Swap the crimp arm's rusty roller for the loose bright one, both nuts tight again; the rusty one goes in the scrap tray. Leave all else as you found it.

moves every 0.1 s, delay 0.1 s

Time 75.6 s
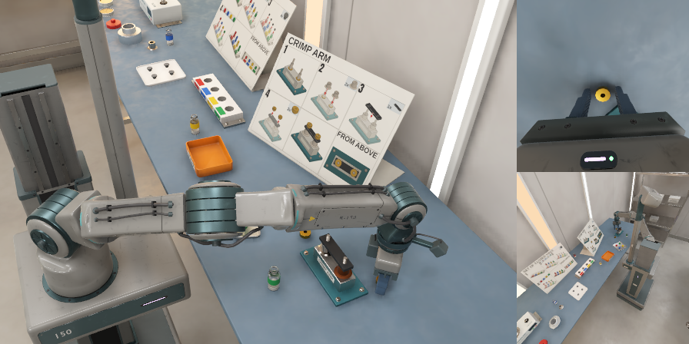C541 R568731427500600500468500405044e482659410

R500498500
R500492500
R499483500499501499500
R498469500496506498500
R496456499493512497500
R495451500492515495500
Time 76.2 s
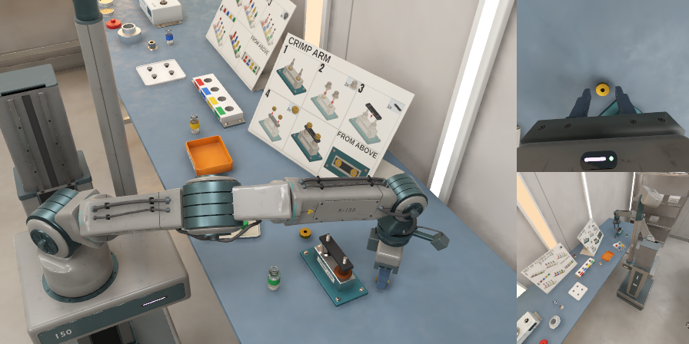C541 R567721427502600497463498407044e479652412

R493453501491516494500
R487461504490518493500
R478470507489521491500
R468482510489524489500
R460490512489526486500
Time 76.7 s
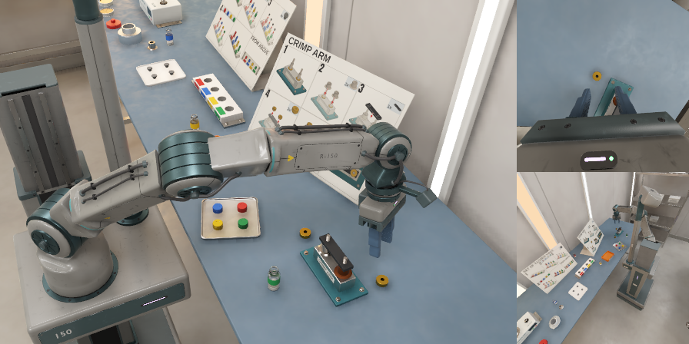C541 R561702428510597480437490423044e470637418

R456495514489527484500
R457496514490525484500
R472498508493516490500
hold
R500501499500501500500
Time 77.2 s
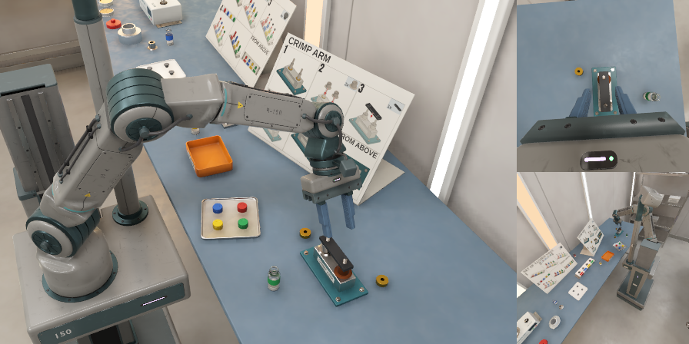C541 R542698435521588457410500457044e452619430

hold
hold
hold
hold
hold
R501500501
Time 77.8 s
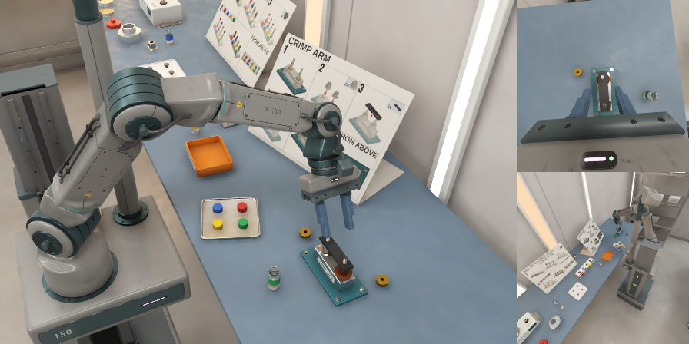C541 R542698435520588457409500458044e452619430

hold
R500500500
hold
hold
R500510498
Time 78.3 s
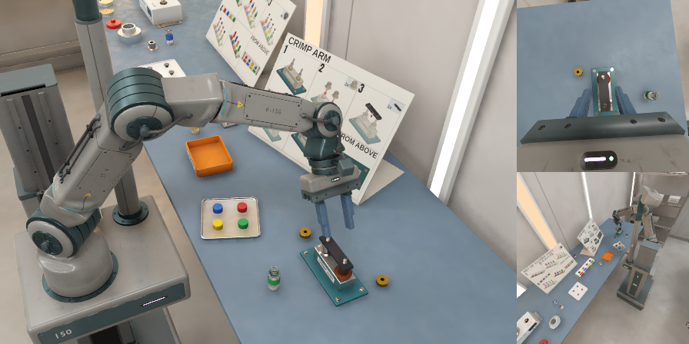C541 R542698435520588457409500458044e452619430

R501520496
R501526495
R501525496
R500521498e509507495
R500517499
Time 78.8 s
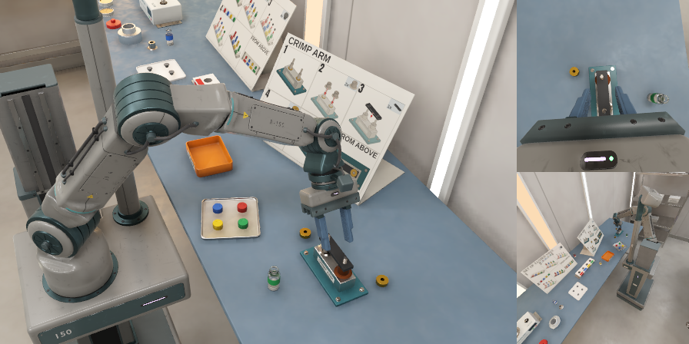C541 R543708433520588457409500458044e456621429

R500510499
hold
hold
R500500500500501500460
R500500500500501500460
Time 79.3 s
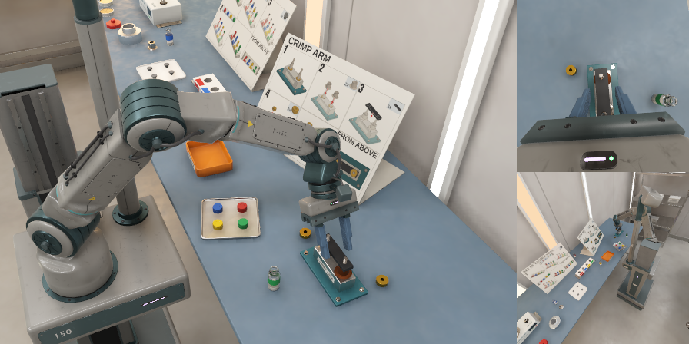C541 R543713433520588457409500458044e458623428

R500500500500500500460
R499500500500500500490
R499500500500500500490
R500500500500500500490
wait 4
R500486500
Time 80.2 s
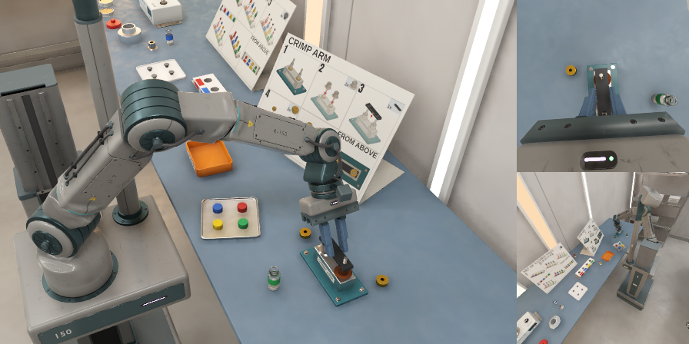C541 R543713433520588456409500458023e458623428

R502474502
R512474512
R525484523
R532495529
R532501529
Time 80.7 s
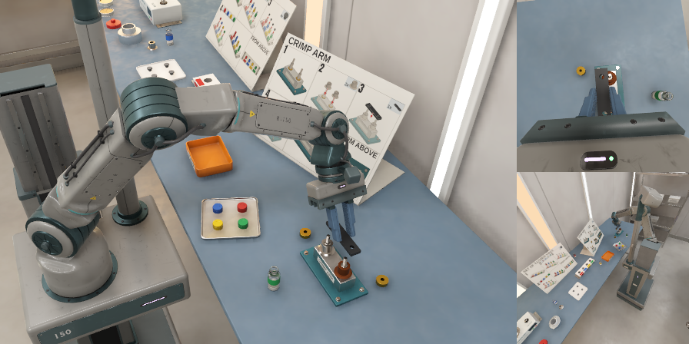C541 R548704437520588457409500458023e460624430

R527509525
R521518520
R513529513
R507537507
R502543502
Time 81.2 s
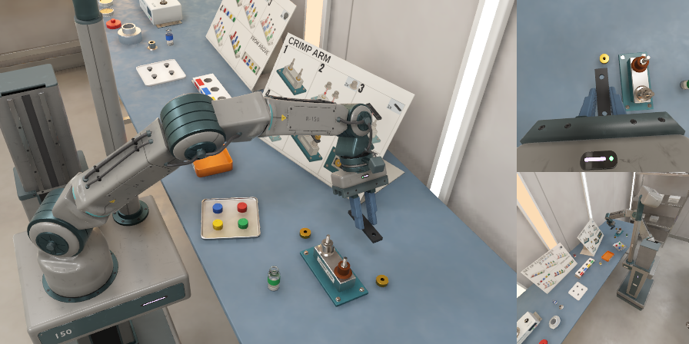C541 R560711449520588456409500458023e473636437

R500543501
R499533500
R499520500
R499508500
hold
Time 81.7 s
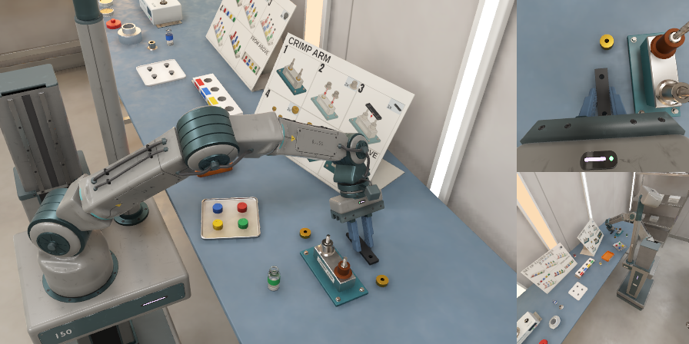C541 R561729450520588456409500458023e478642438

hold
R500501500500500500519
hold
hold
hold
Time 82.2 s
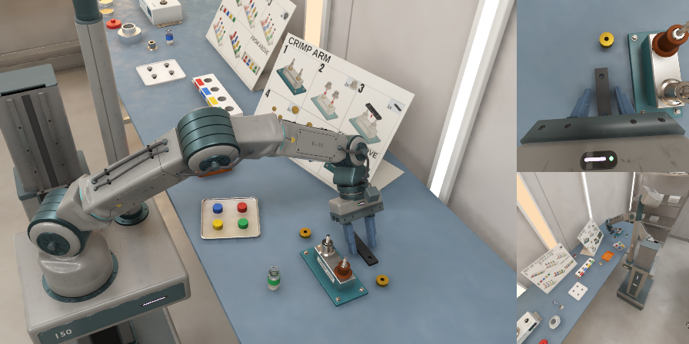C541 R561730450520588456409500458042e478643438

R500496499
R500489499
R499477499500499500500
R498463497501497500500
R497454495501496501500
R496452494501494501500
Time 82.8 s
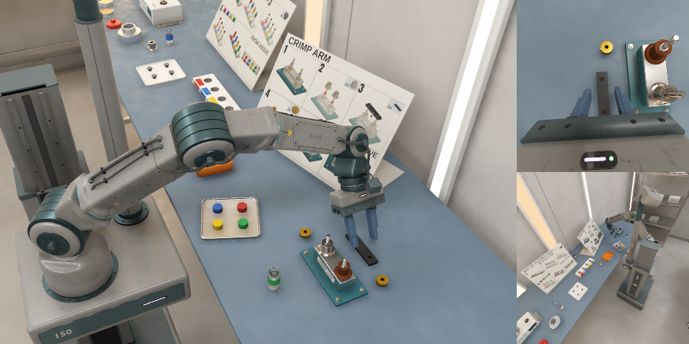C541 R561721449521588457410500456042e475639437

R494459490501490501500
R490469483502483501500
R484481473502476502500e467474467
R480491467502469501500
R477498463501464500500
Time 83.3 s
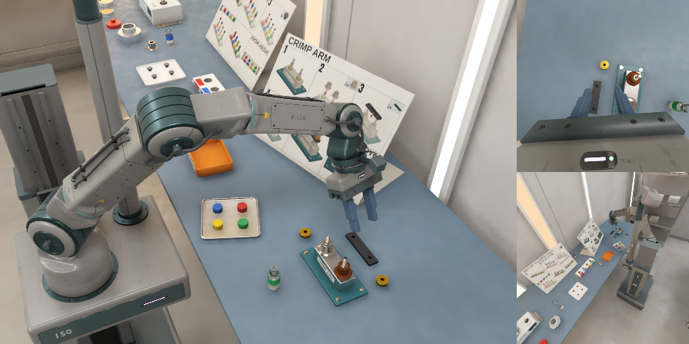C541 R555702440530590467427499431042e457623423

R476500462500463498500
R481500471500471497500
R490500485500485498500
hold
hold
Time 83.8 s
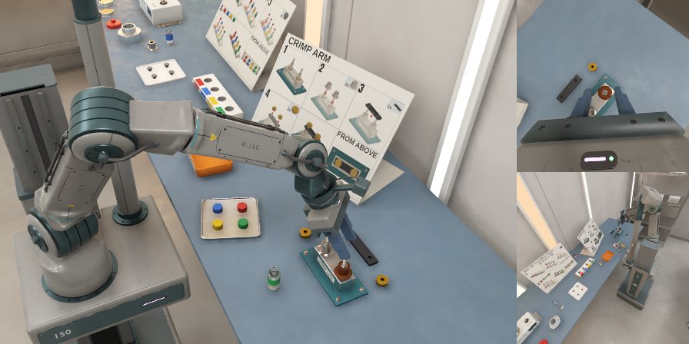C541 R546702426544588484466500406042e442617413

hold
R500510499
R500520499
R500526499
R500524499
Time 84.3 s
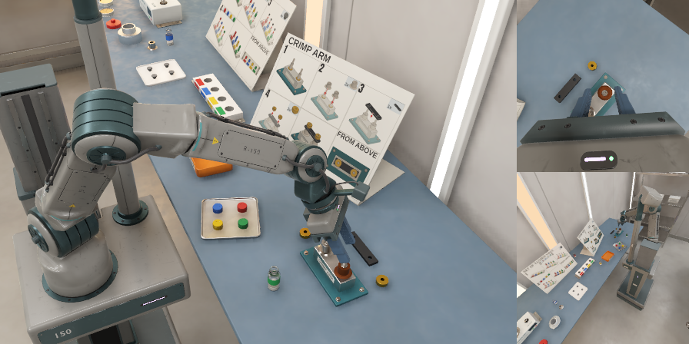C541 R547706426544589485466500406042e444618412

R500524499
R500522500
R500514500
hold
hold
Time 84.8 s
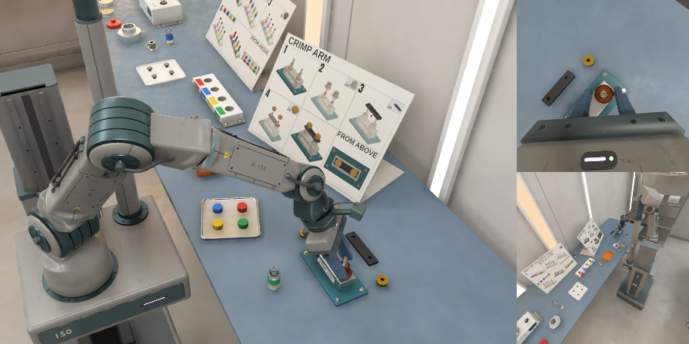C541 R547717426544588484466500406042e449621412

R499499499500500501460
R499500499500500501460
R500500500500500500460
hold
hold
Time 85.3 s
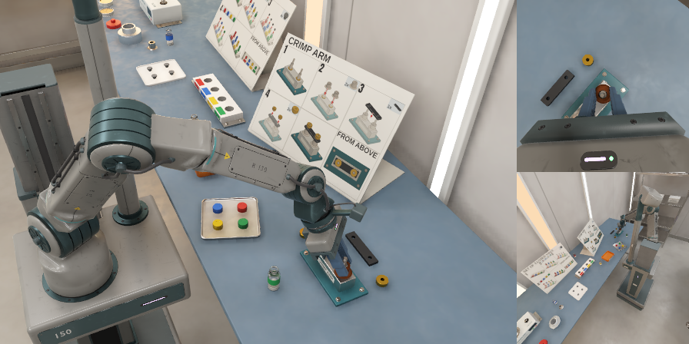C541 R547717426543589484466500406024e449621412

R500500500
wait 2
R500487500
R500474500
R500466500
R499468502500498500500
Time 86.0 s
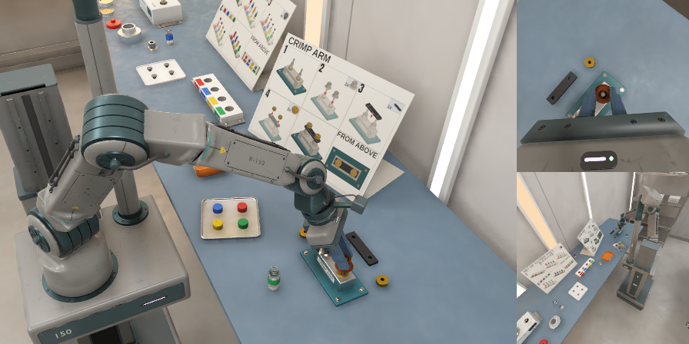C541 R547711426543589484466500406024e447620412

R489473516500491502500
R476479532500484503500
R468488543500483503500
R465496547500486502500
R465500548500488502500
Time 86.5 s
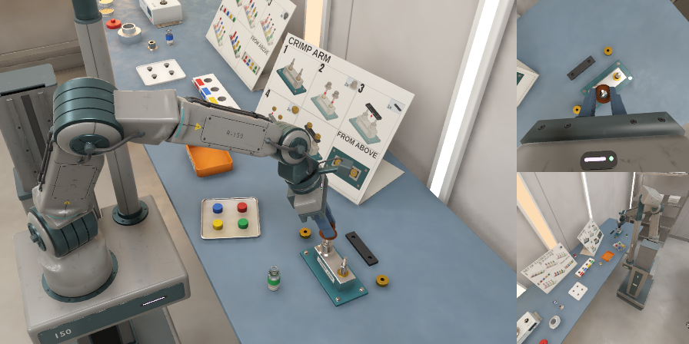C541 R537700440542590493486499401024e437614414

R465500547500488502500
R465500547501488502500
R465501547501488501500
R464500547501487501500
R465500547501487501500
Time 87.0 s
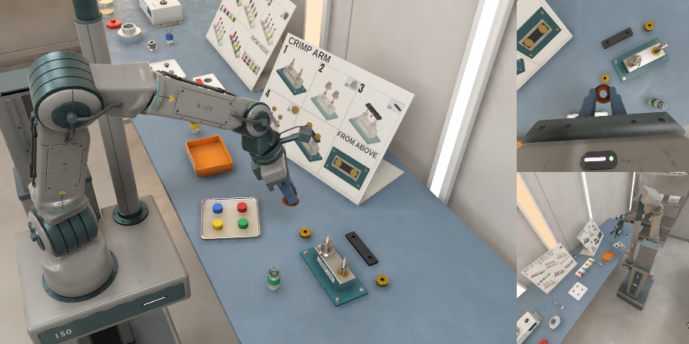C541 R517700468541591504511499401024e425607424

R465500546501488501500
R465500547501488500500
R465499547500488499500
R465499547501488499500
R465500548501487500500
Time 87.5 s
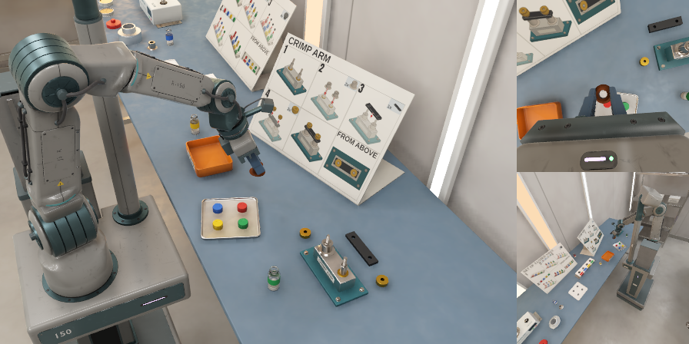C541 R500700490540591512530500405024e419605431

R466500547501487500500
R466500547501488499500
R465500547501488499500e492498519
R465500547501488498500e494499519
R466500546501488498500e503501515
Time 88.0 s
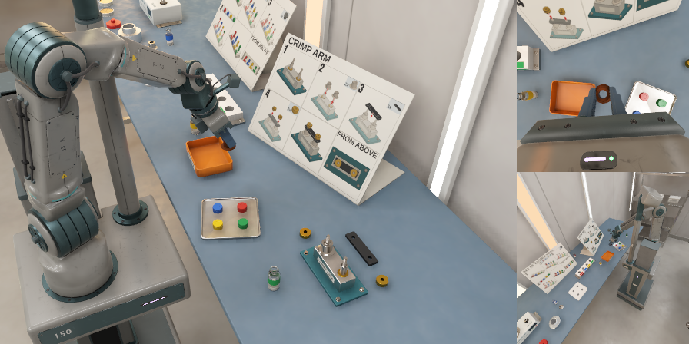C541 R482700516537590522551500414024e416604439

R470506541501489498500e516503511
R475515535501491499500e525505511
R484531522501494499500e531508515
R491542510e531510519
R496531503e519507514
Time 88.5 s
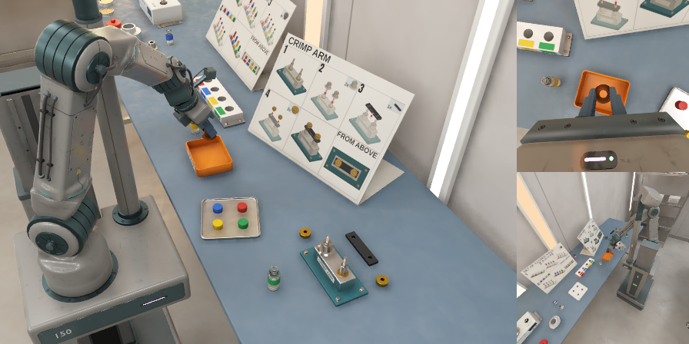C541 R470709533536589529563499422024e425606446

R498512501e506503506
hold
hold
hold
hold
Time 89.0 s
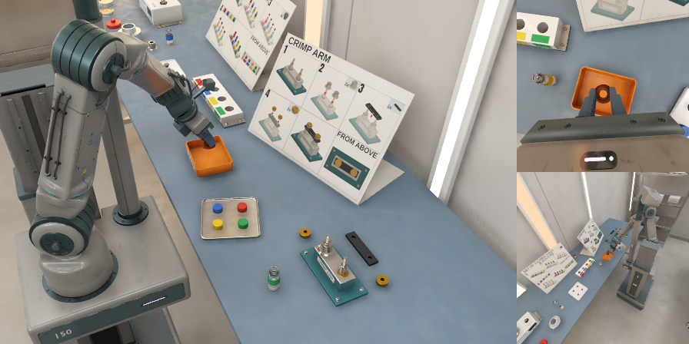C541 R469715533536589529563500422024e430608450

hold
R500499499
hold
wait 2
R499518501
R499534501
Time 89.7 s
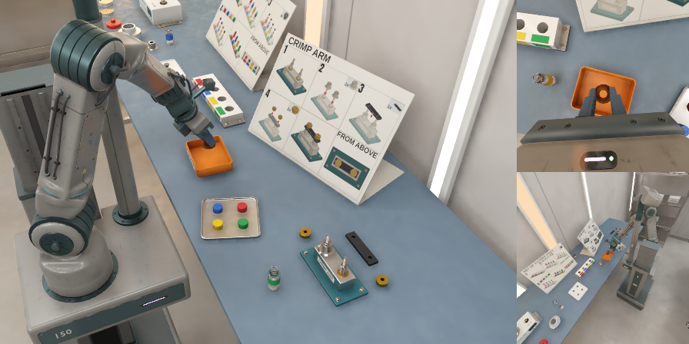C541 R470715533536589529563500422024e430608450

R499533501
R499520500500500500511
R499508499
hold
R500500499
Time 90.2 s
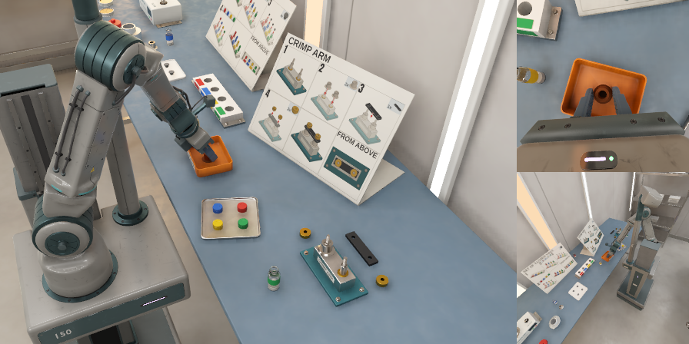C541 R469727533536589529563500422035e437612456

hold
R500500500
hold
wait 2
R500486501
R501471503
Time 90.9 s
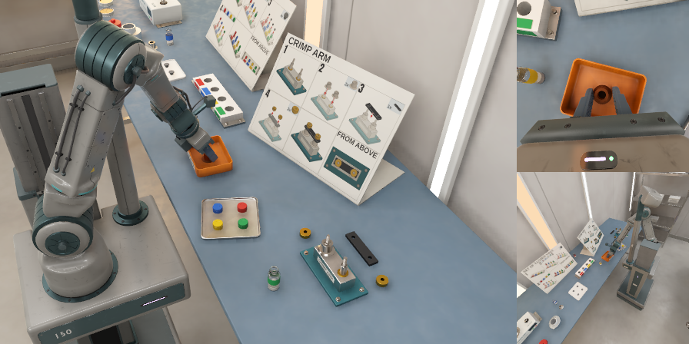C541 R469727533536589529563500422035e437612456

R502462510501499499500
R504460518501498499512
R505458524502497499500
R505457526502497498500
R505456528502497497500
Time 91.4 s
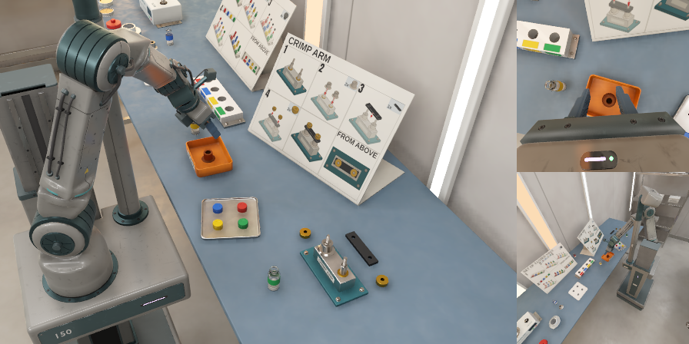C541 R471709540536588531565500424047e431608450

R505456529502498498500
R505456528502498498500
R505459525502498498500
R503474516
R501491506501499499500
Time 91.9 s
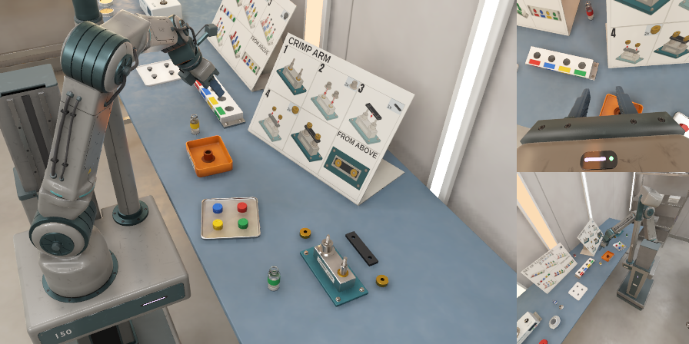C541 R473684555538585536568500427047e434609451

hold
hold
R500500500
hold
B498500501
B492500502
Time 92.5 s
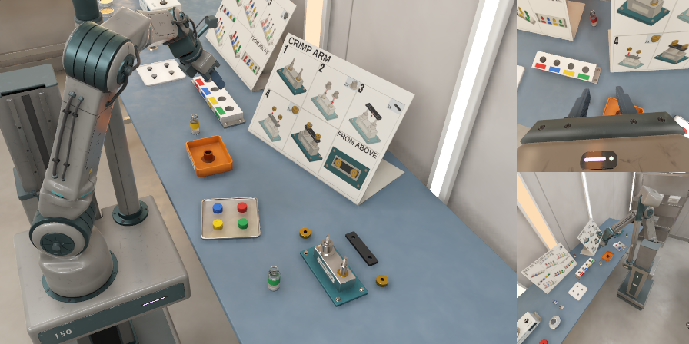C541 R473683556539585537569500427047e433609451

B482500505
B472500508
B463500511
B456499512
B448499514
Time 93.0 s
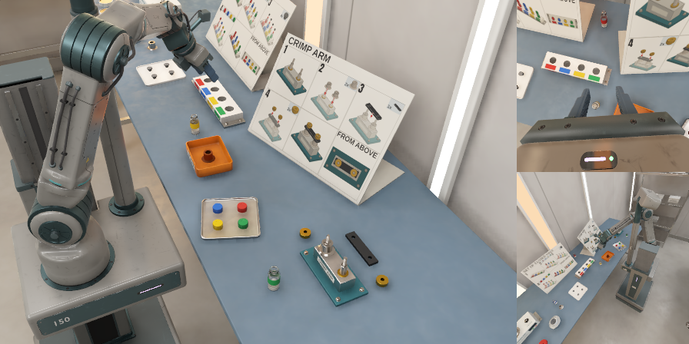C541 R467683566538585537570500429047e429609461

B442499515
B437499515
B433499517
B430499518
B428499518
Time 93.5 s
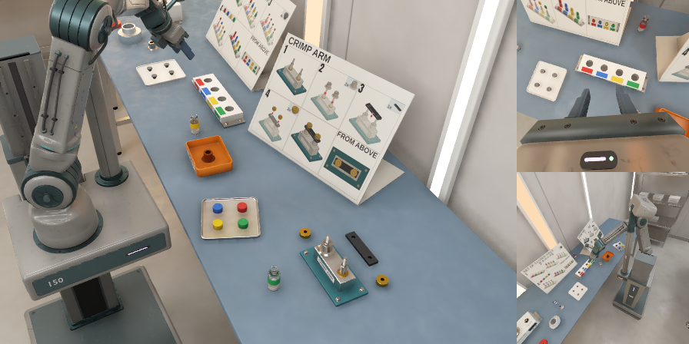C541 R447683598536585540574500433047e415609491

B428499518
B429499518
B431499518
B435499517
B440499515
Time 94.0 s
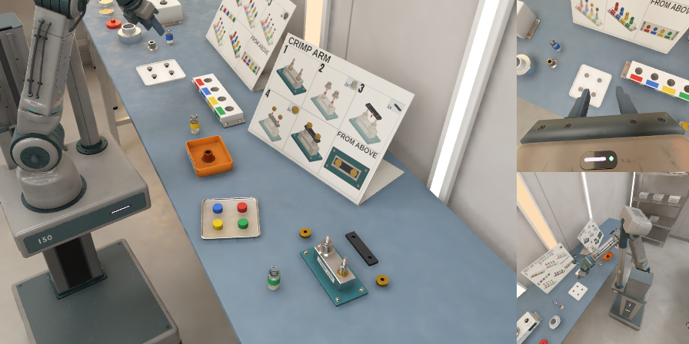C541 R421683635533585542578500438047e396609526

B446499514
B453499512
B461499509
B469500506
B478500504
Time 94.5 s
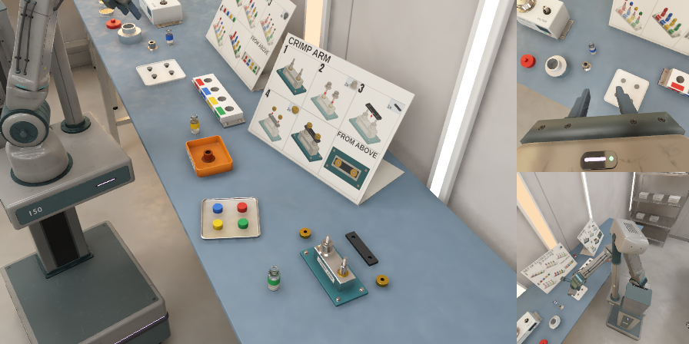C541 R400683661531585543581500442047e380609551

B488500503
hold
hold
hold
hold
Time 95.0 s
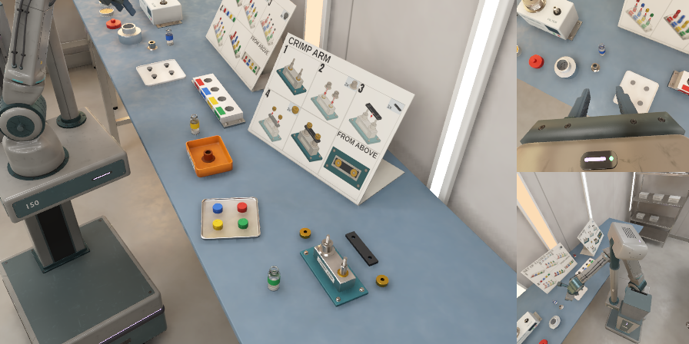C541 R396683666531585544582500443047e377609556

R500493500
R500485500
R500481500
R501485502
R505502513
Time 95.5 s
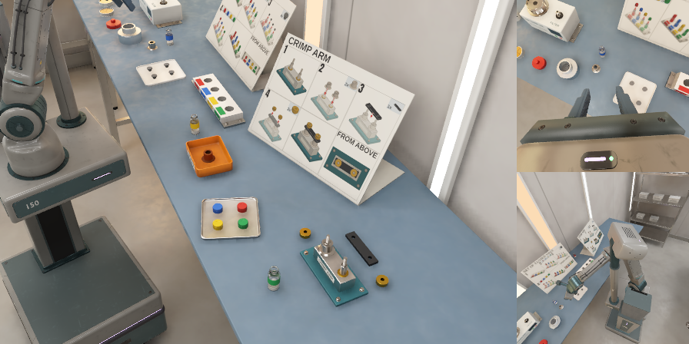C541 R395679666531585544582500443047e376609555

R509522525
R512533533499500501500
R512533533
R512532532
R512532532500500500500
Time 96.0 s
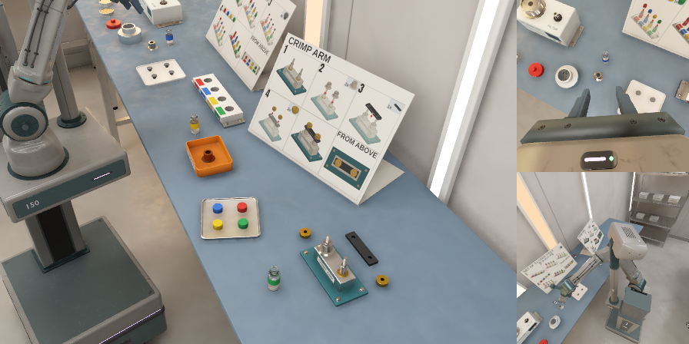C541 R400688678530585543582500442047e387617568

R512532533
R511532531500500500500
R508536522
R505538512500500500500
R502525505
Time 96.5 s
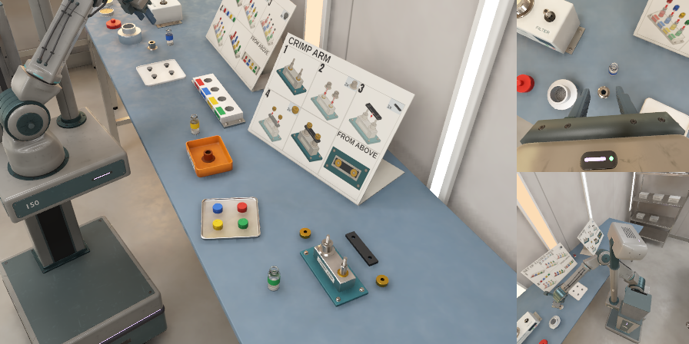C541 R406706694530586542582500442047e395630585

hold
hold
hold
R500519499
R499537498
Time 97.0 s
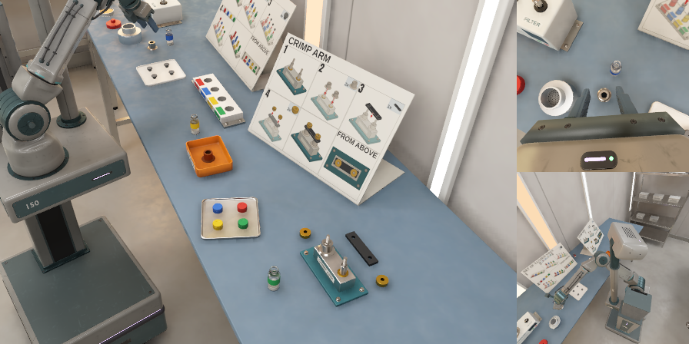C541 R407712695530586542582500442047e396633588

R499540498
R499529499
R500515499
hold
hold
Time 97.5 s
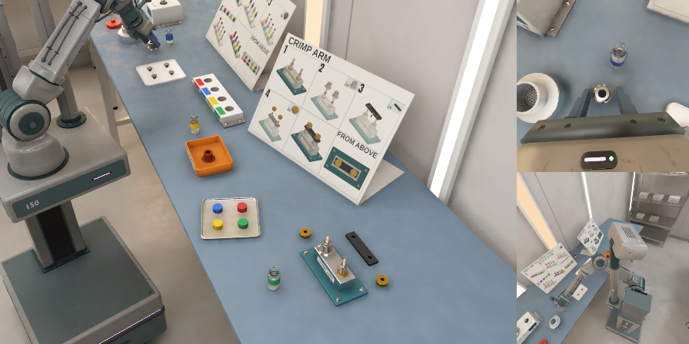C541 R407728695530586542582499442047e397637592

R500500500500500501460
R500500500500500500460
R500500500500500500460
R499499500500500500490
R500499500500500500490
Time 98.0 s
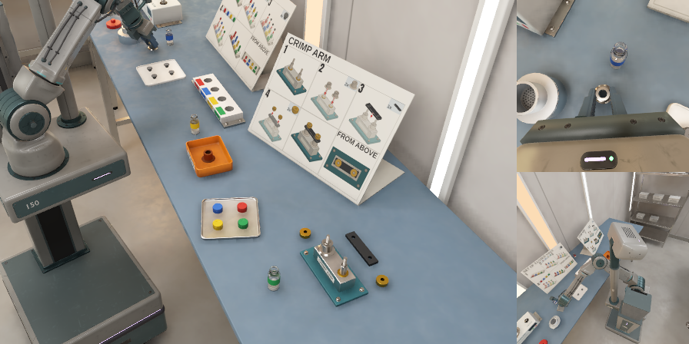C541 R407728695530586542582500442024e397637592

R500499500500500500490
hold
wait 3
R500493500
R500484500
R500468500
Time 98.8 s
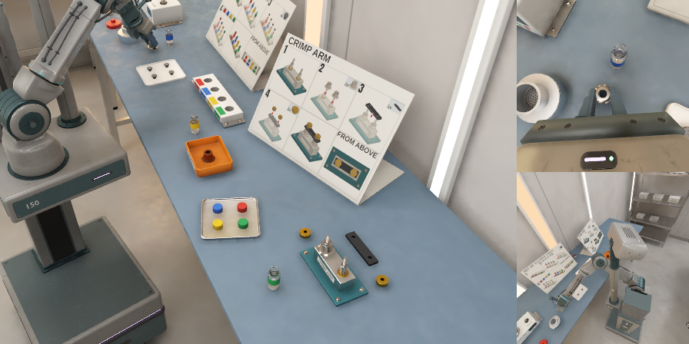C541 R407726695530586542582500442024e397637592

R500455499
R503451496500501500500
R505457491500502500500
R510469482500504500500
R515478472500506500500
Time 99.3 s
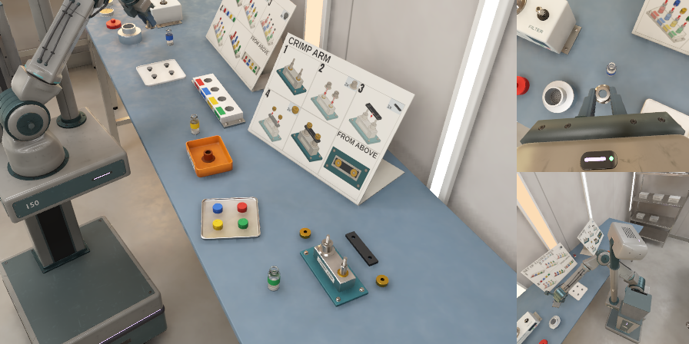C541 R408705692530586541581500441024e395630585

R521489462499507500500
R524496456499509501500
R525500454499510501500
R526500453499510500500
R526500453499509500500
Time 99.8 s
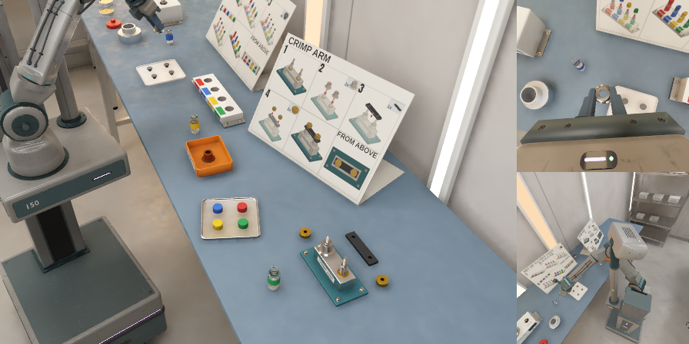C541 R420701671535586536571500429024e393620569

R526500453499509500500
R526500453499510500500
R525499453500510500500
R526499453500510500500
R526500453500510500500
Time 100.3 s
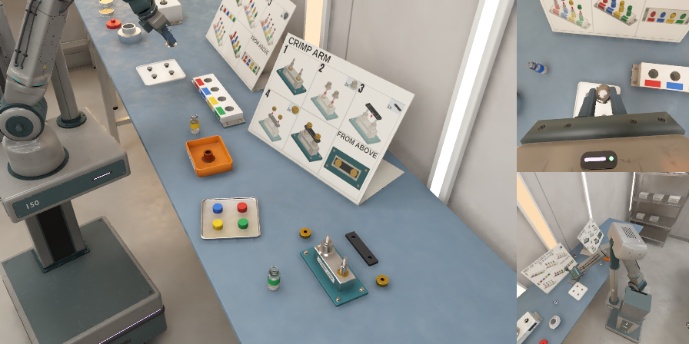C541 R433701646541587529558500418024e386613555

R526500454500510499500
R525500453500509499500
R525499453500509499500
R524499456500509499500
R515499473500506499500
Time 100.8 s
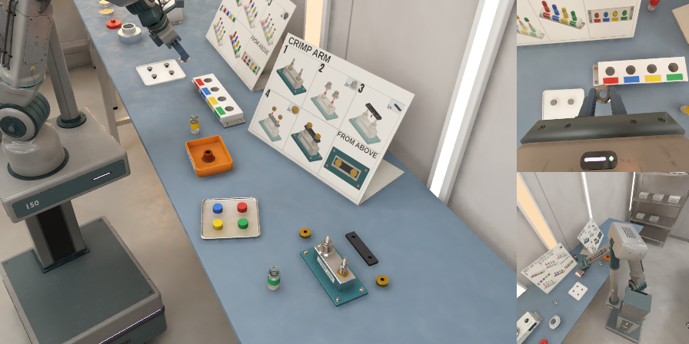C541 R447701622546586522543500410024e378608545

R505500490
hold
hold
hold
B505500499
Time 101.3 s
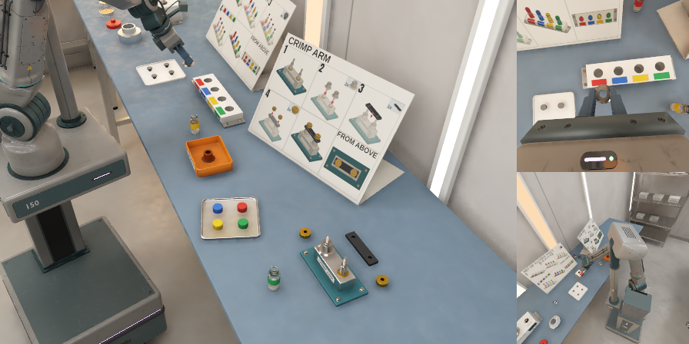C541 R449701617547586520540500408024e376608543

B513500497
B523500494
B531500491
B540499488
B548499486
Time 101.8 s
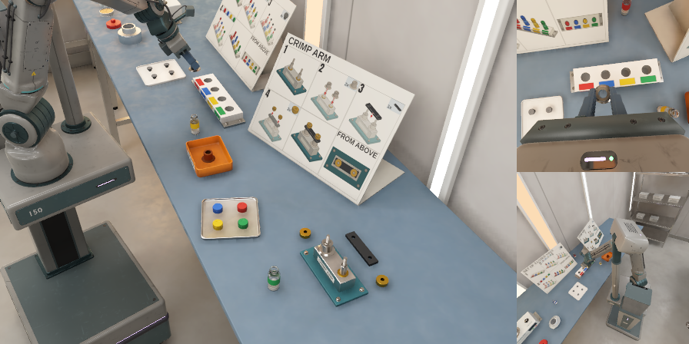C541 R456701607548586519538500408024e381608536

B555499486
B560499486
B564499484
B568499483
B571499483
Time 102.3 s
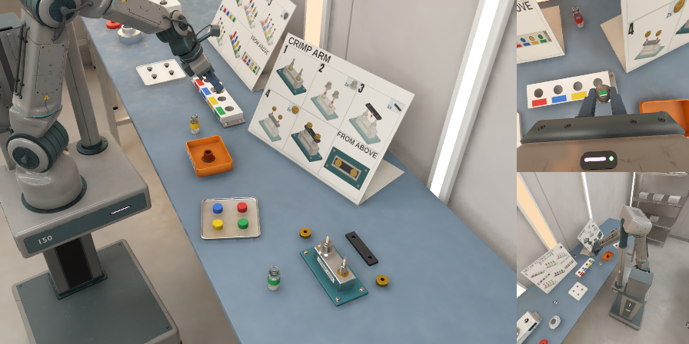C541 R477701575549586516533500406024e396608509

B573499482
B572499481
B571499481
B568499482
B564499483
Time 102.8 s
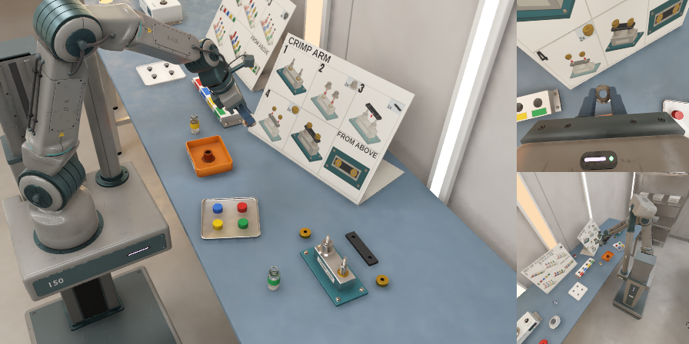C541 R499701534550586513526500404024e414608475

B559499485
B553499487
B547499489
B539499491
B530500493
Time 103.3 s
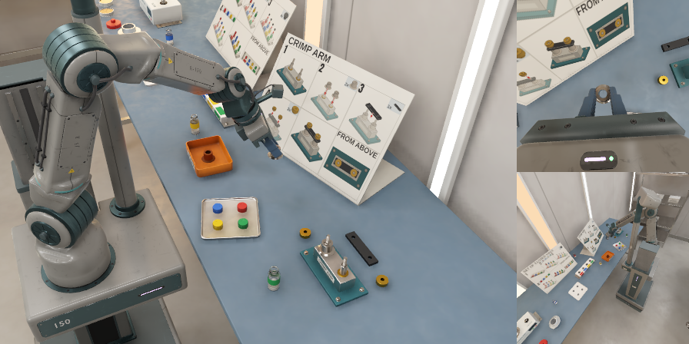C541 R514701502550586511521500402024e427608446

B521500496
B512500497
hold
hold
hold
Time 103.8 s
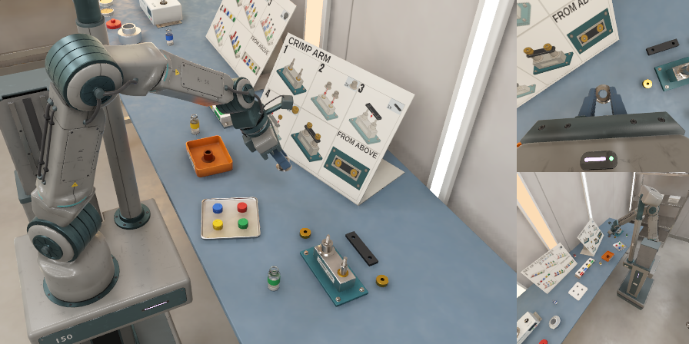C541 R518701493550586510520500402024e431608436

hold
hold
hold
R509500480500505501500
R518500459500510501500
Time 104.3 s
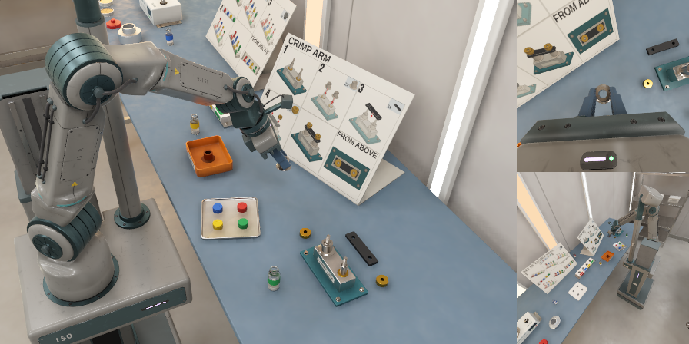C541 R519701491550586509518499402024e431608436

R522500448500512501500
R521499450500511501500
R521499450500512501500
R522500449500512500500
R522500450500512500500
